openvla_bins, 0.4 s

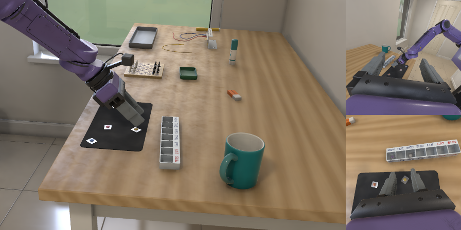R -91 2 994, 62 67 40, 8 45 -89, 40. L -227 -359 1118, 34 50 -80, -94 13 -32, 94. Camera 499, 6 -89 -45

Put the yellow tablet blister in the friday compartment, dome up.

127 139 134 128 128 128 48 128 128 128 128 128 128 255
